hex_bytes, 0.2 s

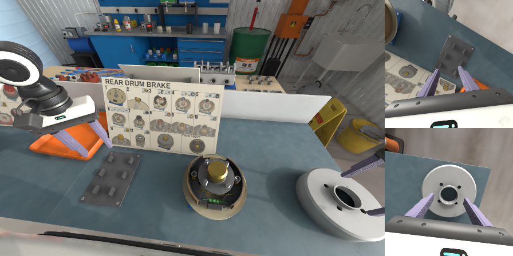R 508 416 123, 0 100 0, -11 0 -99, 96. L -308 346 236, 0 100 1, -87 1 -49, 60. Base. Head 6 47. Camera 534, 0 73 68, 100 0 0

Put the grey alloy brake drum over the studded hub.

80380084F8008008003FB80080080080080080087A800800800800800
